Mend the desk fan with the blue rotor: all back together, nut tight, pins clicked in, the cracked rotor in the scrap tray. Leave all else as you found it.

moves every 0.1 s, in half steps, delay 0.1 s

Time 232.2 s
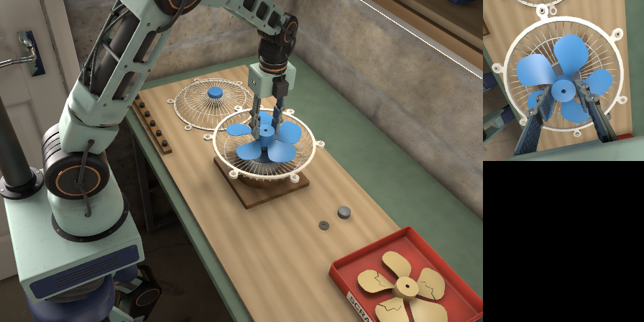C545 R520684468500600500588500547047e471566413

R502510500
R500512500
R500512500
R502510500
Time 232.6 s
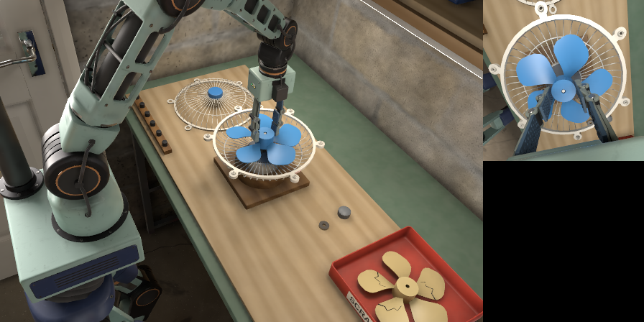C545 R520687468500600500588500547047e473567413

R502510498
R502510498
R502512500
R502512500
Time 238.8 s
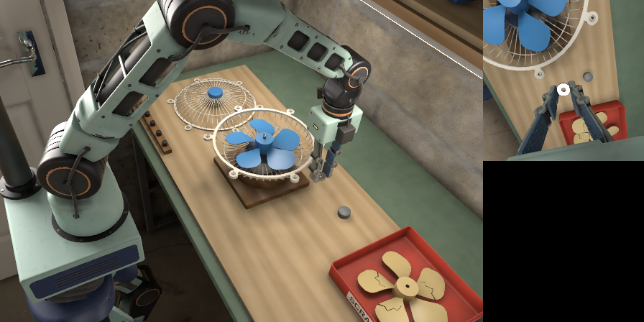C545 R550683433500600500588500547025e481570399

R431484579
R429496581
R429502581
R431504579
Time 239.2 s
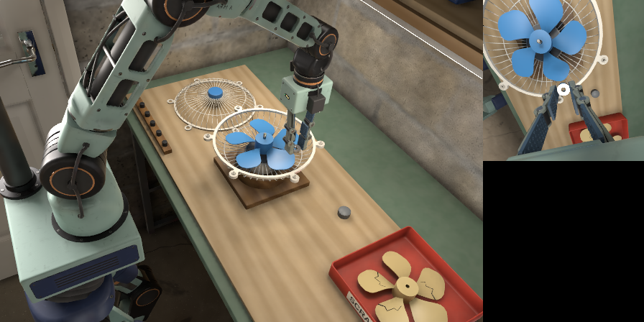C545 R535679450500600500588500547025e473566405

R435506573
R451508556
R468508534
R484506516
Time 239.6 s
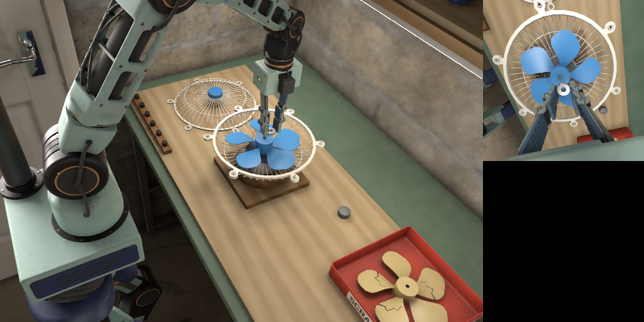C545 R522680466500600500588500547025e470565411

hold
hold
hold
R502502500
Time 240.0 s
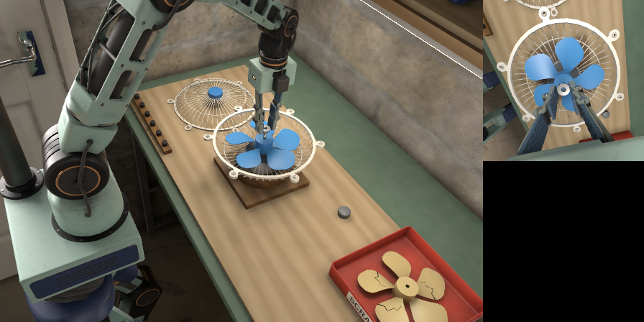C545 R520681468500600500588500547025e470565412

R502506500
R500508500
R500508500
R500508502
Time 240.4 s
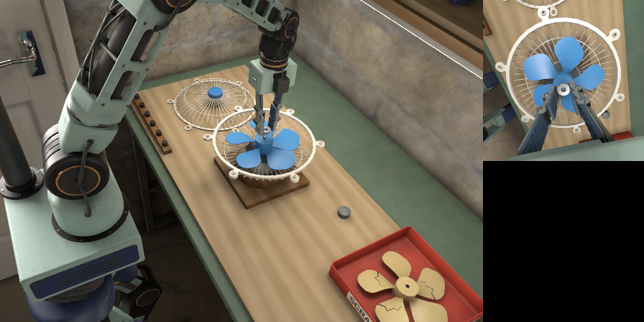C545 R520682468500600500588500547025e470565412

R500508502
R500510500
R500510498
R500510500
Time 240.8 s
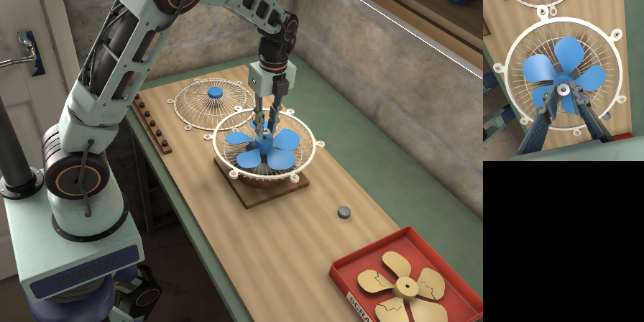C545 R520684468500600500588500547025e471566413

R500510500
R500510500
R500510500
R500510500
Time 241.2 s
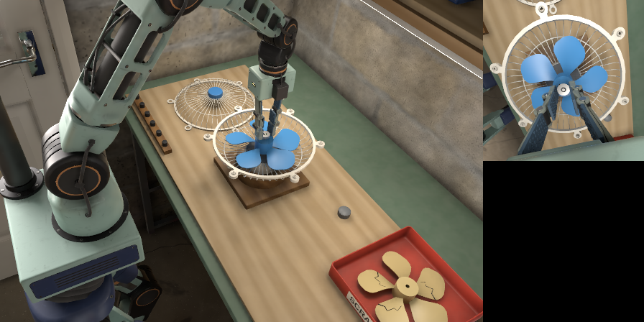C545 R520686468500600500588500547025e472567413

R500510500
R500508500500500500515
R500504500
hold
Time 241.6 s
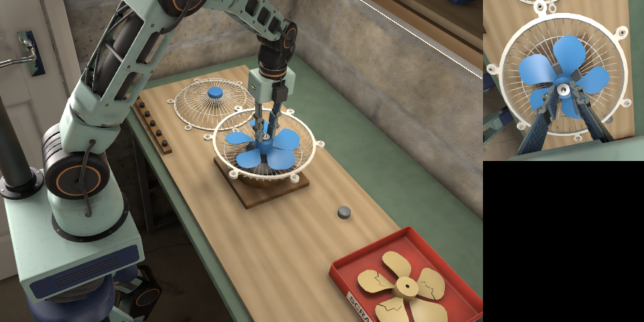C545 R520688468500600500588500547026e473567414

hold
hold
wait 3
R500484500
R502466498500500500506
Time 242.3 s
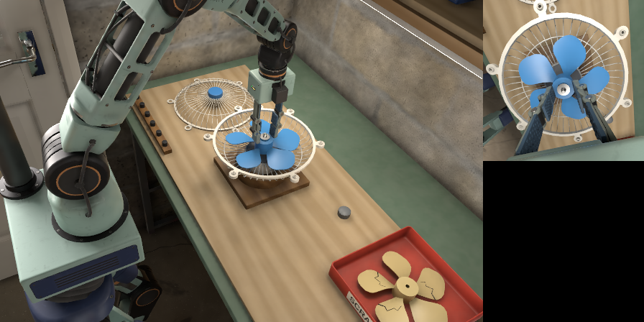C545 R520688468500600500588500547040e473567414

R514452490500496500500
R532450480500492500500
R558462465500490500500
R578480451500490500500
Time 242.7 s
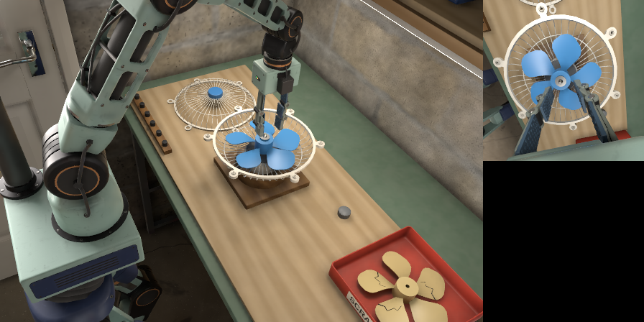C545 R523679466500600500587500549046e470565411

R585494445500490500500
R587500443500488500500
R587508445500488500500
R587518445500488500500
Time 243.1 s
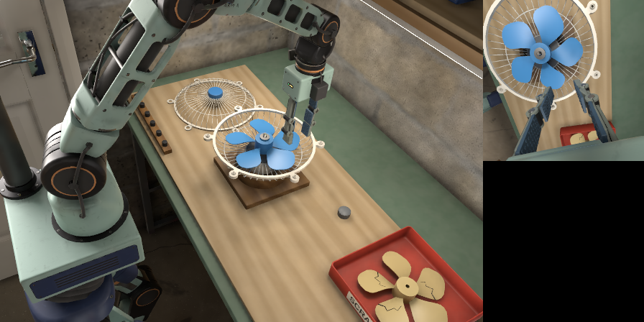C545 R541676454500600500583500556046e478568406

R585528445500488498500
R580538449500490498500
R572550453500490498500
R566564457500488498500
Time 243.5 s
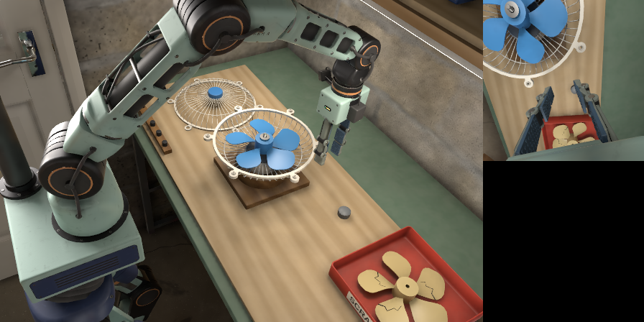C545 R559682442499600501578500563046e489577402

R556578465500488498500
R544588474500488498500
R530592484500490498500
R518590490500490498500
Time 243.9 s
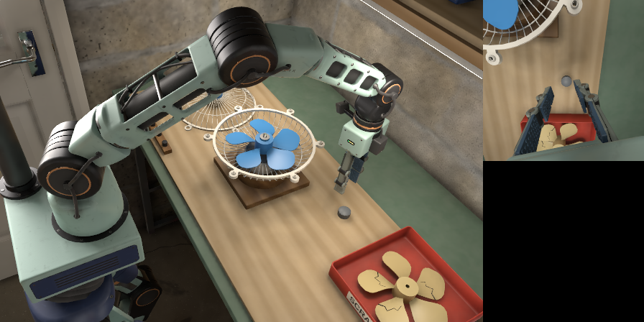C545 R571698434499600500571500570046e500589400

R508572496500492498500
R504548498500496498500
R500520500500498498500
hold
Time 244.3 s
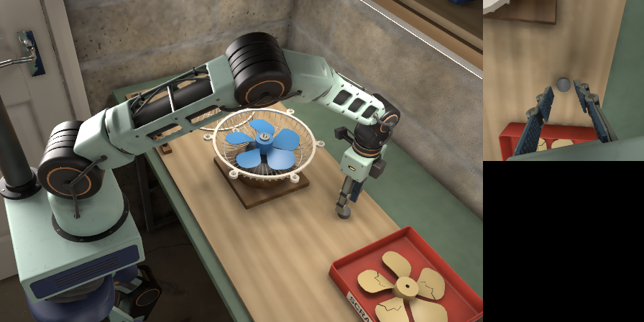C545 R573713433499600500568500574046e506598400

hold
R500500500
R500504500
R500514500
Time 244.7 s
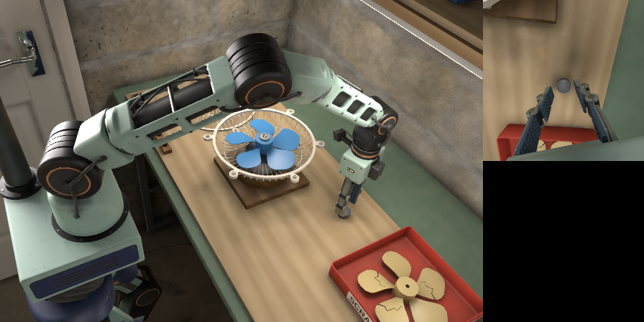C545 R573714433500600500567500574046e506598400

R502524500
R502532500
R500530500
R500518500
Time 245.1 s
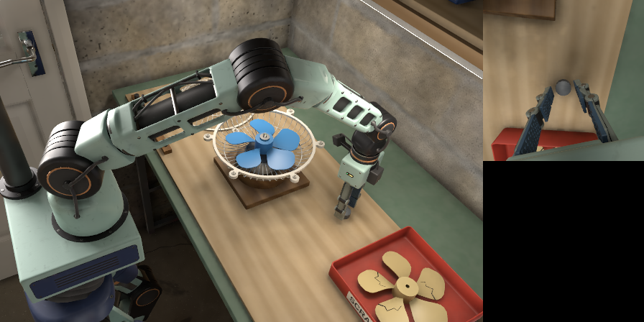C545 R573719433500600500567500574046e507601401

R500506500
hold
R500500500500500500460
R500498500500500500460
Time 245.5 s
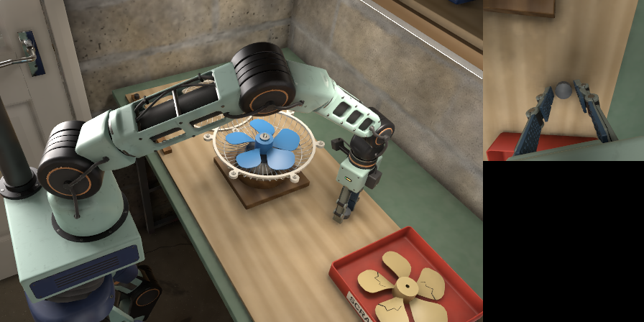C545 R573722433500600500567500574046e508602401

R500500500500500500460
R500500500500500500465
hold
hold
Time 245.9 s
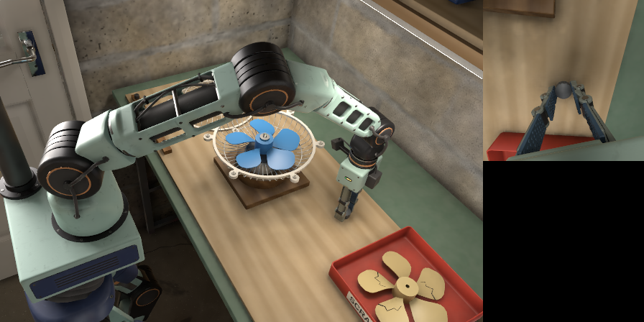C545 R573721433500600500567500574031e508602401

hold
hold
R500482500
R498458502500496500500
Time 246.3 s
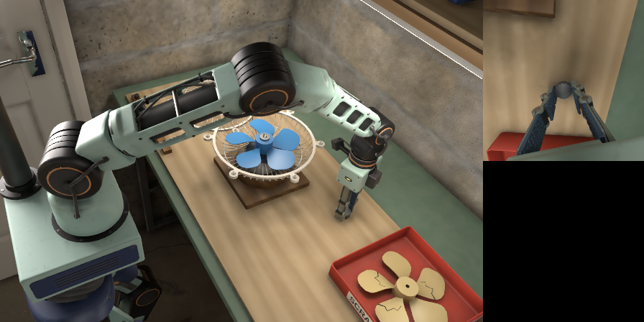C545 R573721433500600500567500574031e508602401

R494426504500478500500
R488406506500458500500
R480396510500446500500
R468398518498444502500
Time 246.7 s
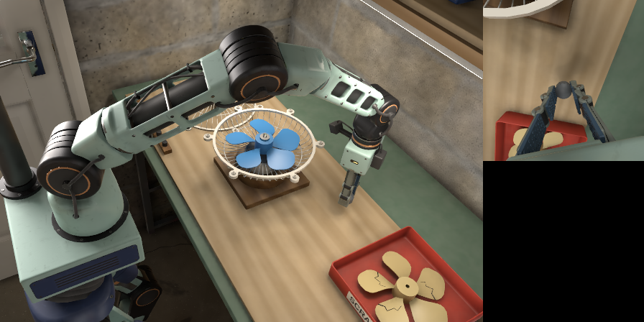C545 R572704434501600501550499587031e503594399

R454406528498442502500
R440418539500442502500
R428432545500442500500
R418446551500442500500
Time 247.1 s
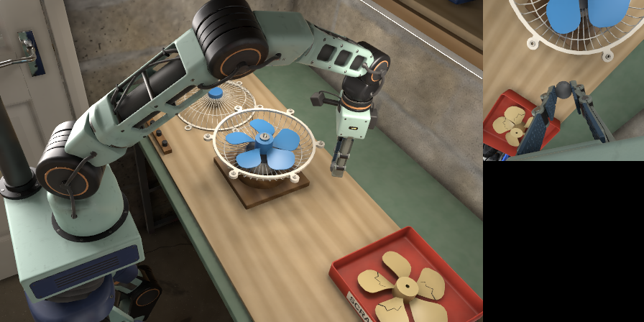C545 R561685441500600500509500600031e494582396

R413462557500442502500
R409474559500442502500
R409486559500444502500
R407494561500442502500
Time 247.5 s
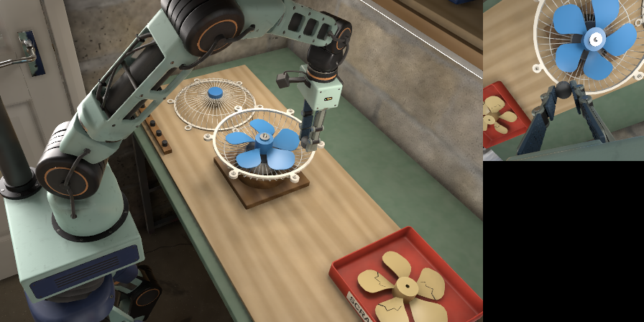C545 R542677453501600500466500594031e485573397

R407504559500442502500
R415510555500448502500
R436516541500460502500
R460522524500476502500
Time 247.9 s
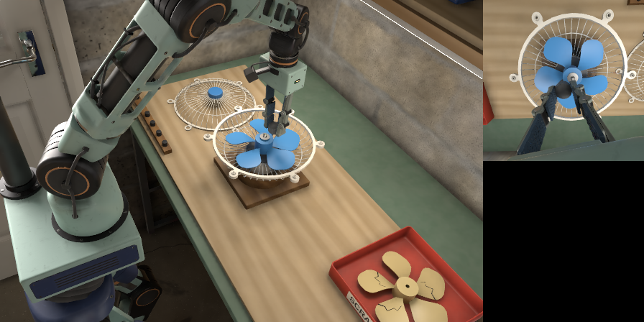C545 R523678466500600500431500573031e480569400

R484516510502490500500
hold
R500498500500500500500
hold
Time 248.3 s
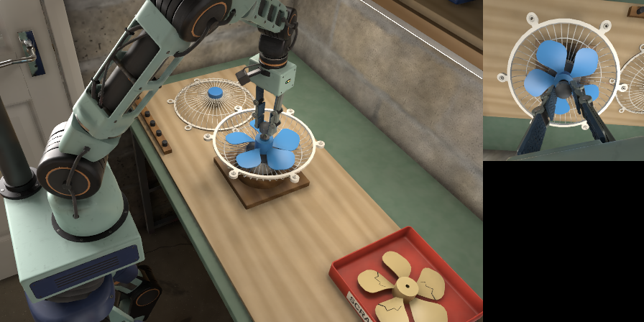C545 R520681468500600500426500567031e480569401

hold
hold
R500504500
R500508500
R502508502
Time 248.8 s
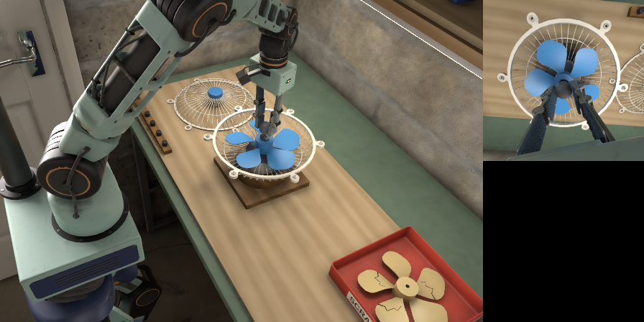C545 R520681468500600500426500567031e480570401

R502508502
R500508500
R500510498
R500510500
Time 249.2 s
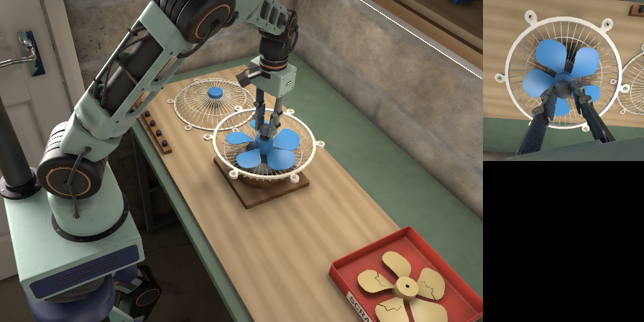C545 R520682468500600500426500567031e481570402

R500510500
R500510500
R500508500
R502504500
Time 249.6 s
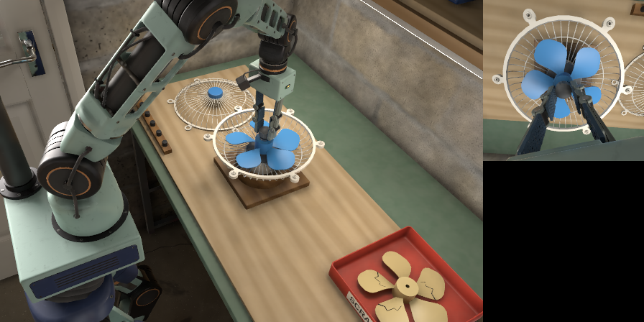C545 R520685468500600500426500567031e482571402

hold
hold
R500504500500536500500
R500504500500576500500
R500504500500602500500
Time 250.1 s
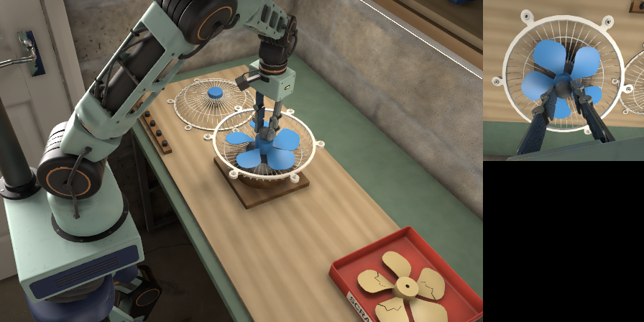C545 R520685468500600500433500574031e482571403

R500504500500614500500
R500504500500618500500
R500504500500620500500
R500504500500622500500
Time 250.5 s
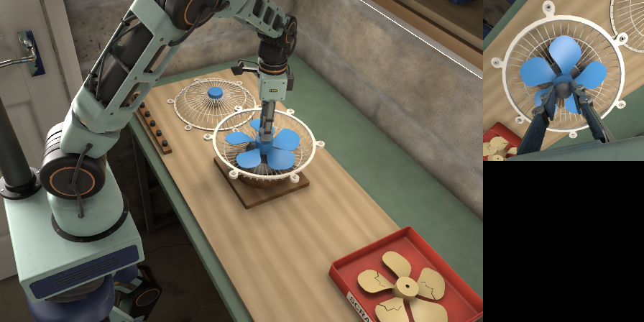C545 R520685468500600500507500600031e477568408

R500504500500622500500
R500504500500620500500
R500504500500620500500
R500504500500620500500
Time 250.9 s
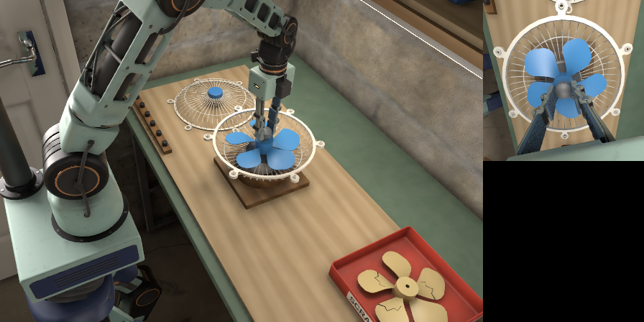C545 R520685468500600500582500557031e472566413

R500504500500620500500
R500504500500620500500
R500504500500622500500
R500504500500622500500
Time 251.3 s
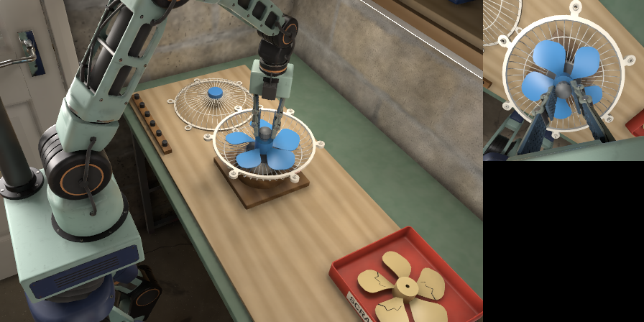C545 R520685468500600500596500473031e468566417

R500504500500620500500
R500504500500620500500
R500504500500620500500
R500504500500622500500
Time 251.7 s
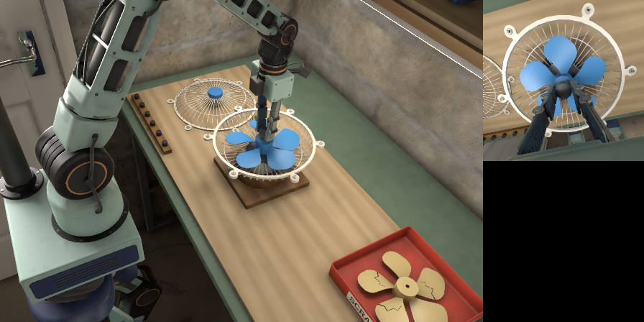C545 R520685468500600500540500408031e464565422

R500504500500620500500
R500504500500620500500
R500504500500620500500
R500504502500620500500
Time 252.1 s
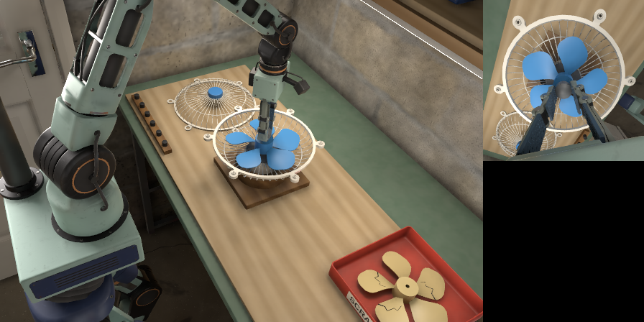C545 R520685468500600500454500411031e461565426

R500504502500622500500
R500504502500620500500
R500504500500620500500
R500504502500622500500
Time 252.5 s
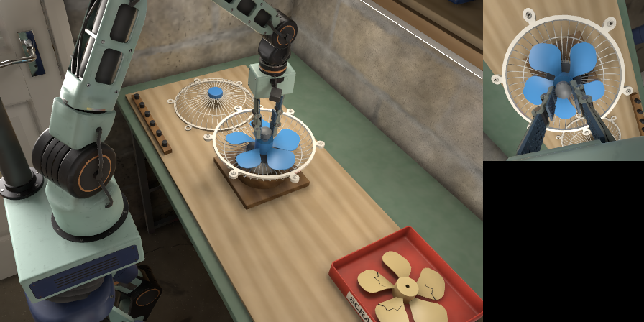C545 R520685468500600500402500480031e457566430

R500504502500620502500
R500504502500610502500
R500504502500596500500
R500504502500558500500
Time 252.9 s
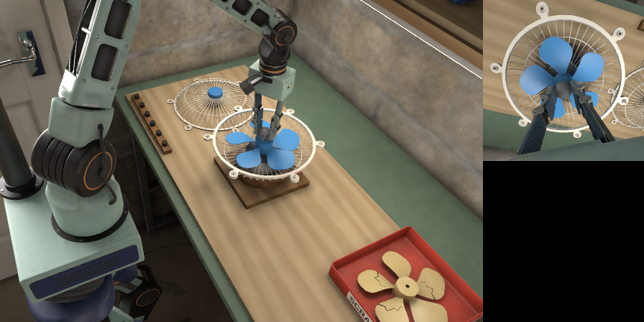C545 R520685468500600500420500561031e453567436

R500504502502522500500
hold
hold
R500500500500500500500
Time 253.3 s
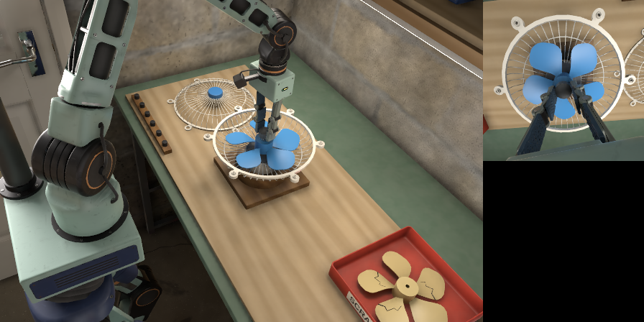C545 R520685468501600500439500579031e452568437

hold
hold
hold
R500502500500492500515
R500504500500480502500
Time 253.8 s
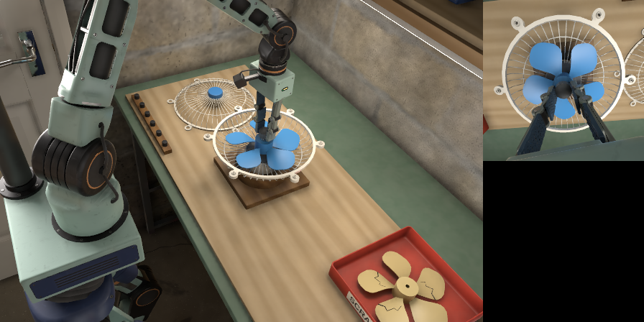C545 R520685468501600500439501579030e452568437

R500504500500448502500
R500502500502418500500
R500498500502398500500
R500498500500388500500
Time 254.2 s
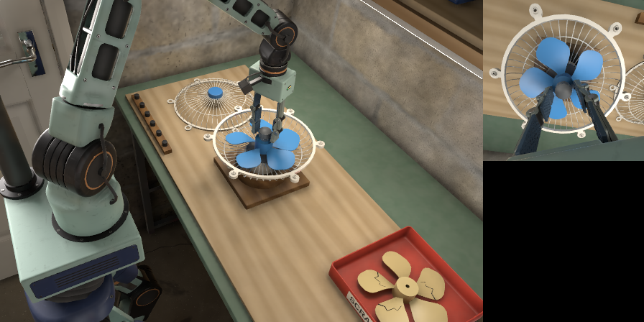C545 R520686468500600500415500552046e454567435

R500500502500384498500
R500500500502384500500
R500500498500386500500
R500500500500384500500
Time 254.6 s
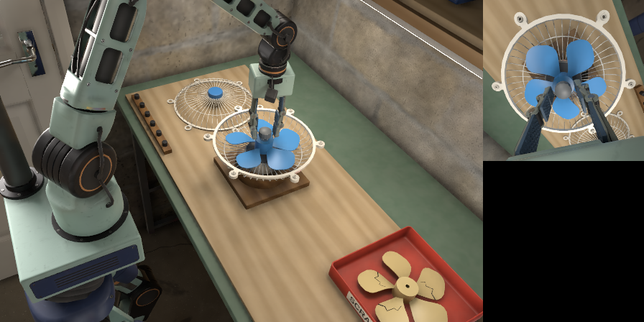C545 R520686468500600500405500470046e458566430

R498500502500384500500
R500498500500384500500
R500500498500386500500
R500500500500384500500
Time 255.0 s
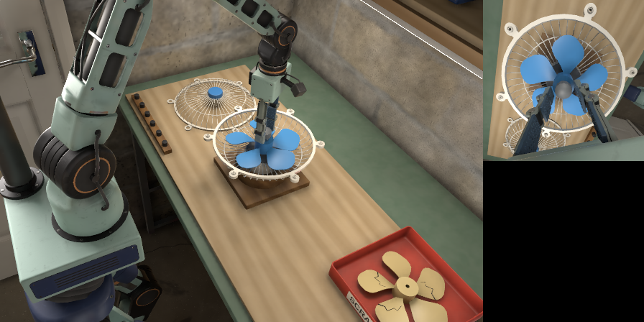C545 R520685468500600500462500408046e461565426

R500500500500384500500
R500500500500386500500
R500500500500386500500
R500500500500386500500
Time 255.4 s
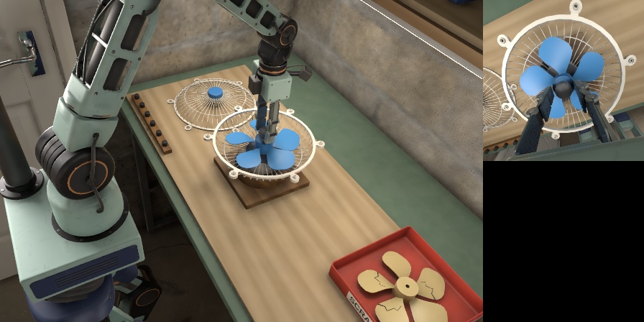C545 R520685468500600500546500411046e464565421

R500500500500384500500
R500500500500384500500
R500500500500384500500
R500500500500384500500
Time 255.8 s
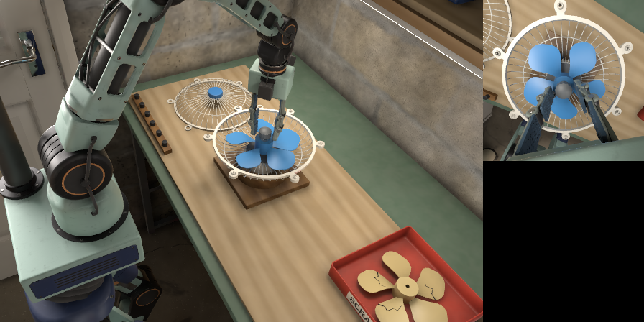C545 R520685468500600500597500477046e468566417

R500500500500384500500
R500500500500384500500
R500500500500384500500
R502500500500382500500
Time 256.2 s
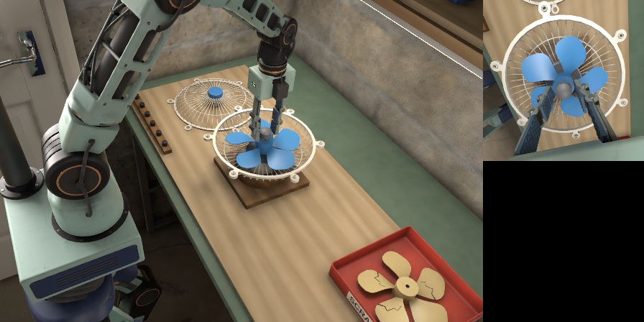C545 R520685468500600500581500559046e472566413

R502500500500382500500
R500500500500386500500
R498500500500384500500
R500502500500386500500
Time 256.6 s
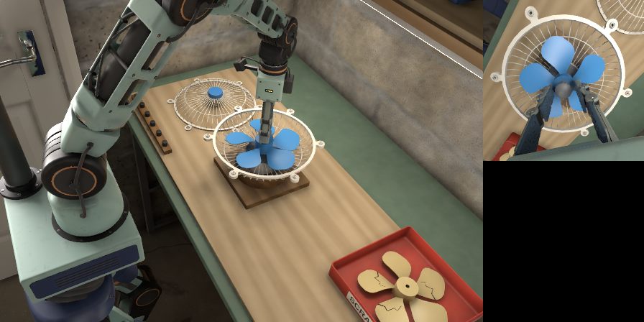C545 R520685468500600500507500600046e476568408

R502500498500394500500
R500500498500410500460
R500500500502442500460
R500500502500472500460
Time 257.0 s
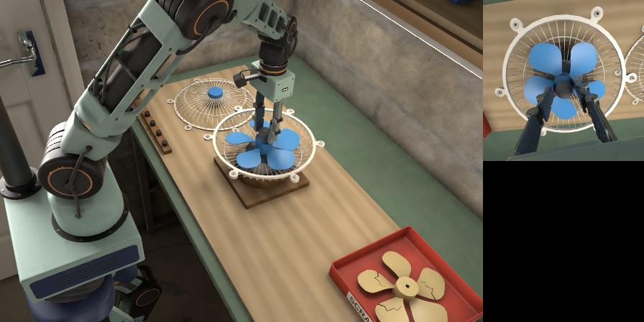C545 R520685468500600500435500576045e481570403

R500500500500490500462
hold
hold
hold
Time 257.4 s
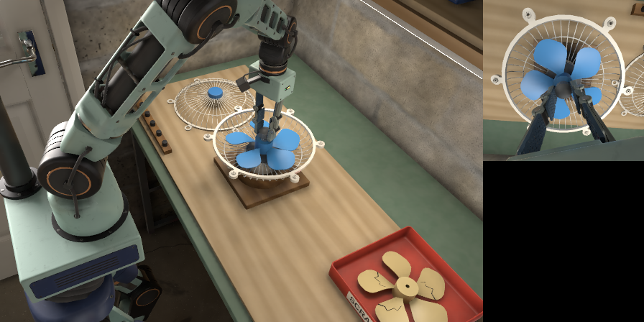C545 R520685468500600500426500567030e482571402

hold
hold
R500500500500536500500
R500500500500576500500
R500500500500600500500
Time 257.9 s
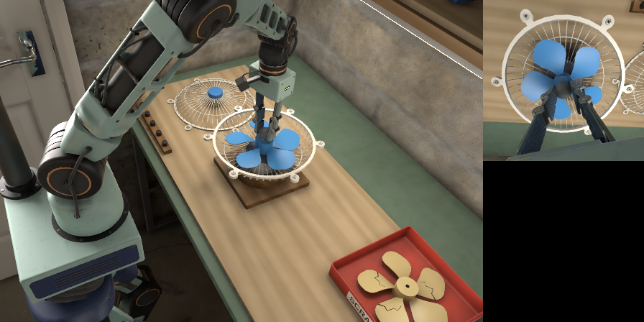C545 R520685468500600500433500574030e481571403

R500500500500612500500
R500502500500616500500
R500502500500618500500
R500502500500620500500
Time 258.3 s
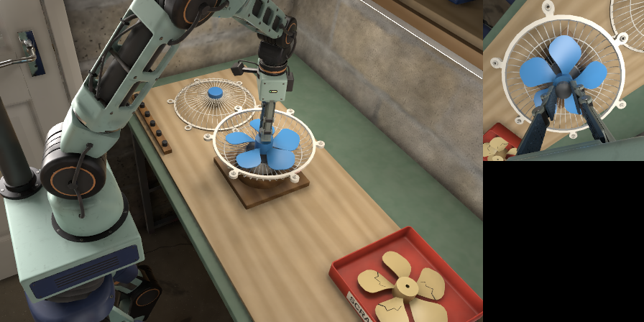C545 R520685468500600500507500600030e476568408

R500502500500620500500
R500502500500618500500
R500502500500618500500
R500502500500618500500
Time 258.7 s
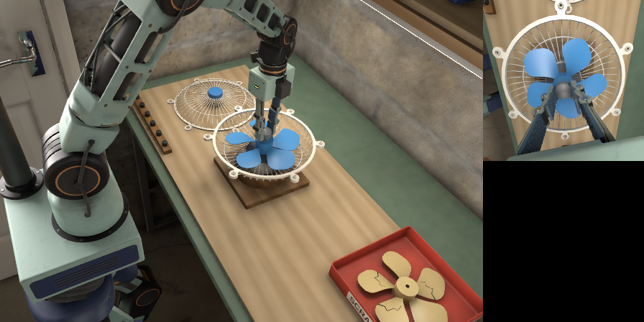C545 R520685468500600500582500557030e472566413

R500502500500620500500
R500502500500620500500
R500502500500620500500
R500502500500620500500
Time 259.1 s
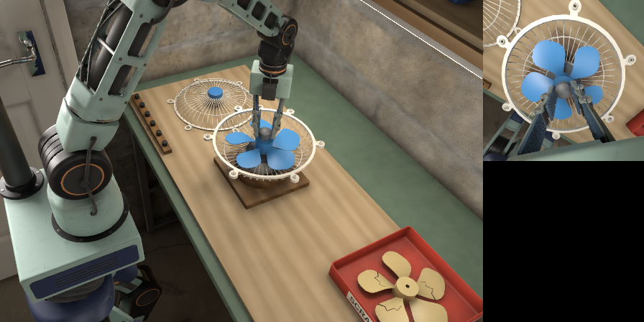C545 R520685468500600500596500473030e468566418

R500502500500620500500
R500502500500618500500
R500502500500620500500
R500502500500618500500
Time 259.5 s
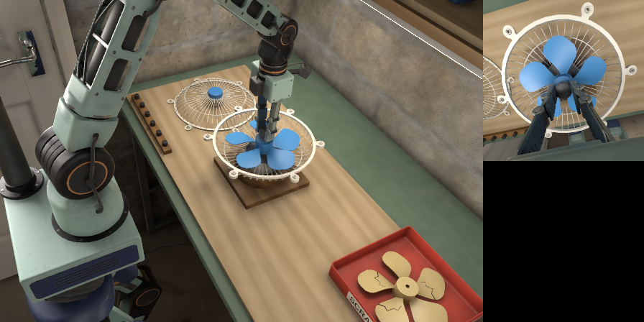C545 R520686468500600500539500408030e464565422

R500502500500620500500
R500502500500618500500
R500502500500620500500
R500502500500620500500
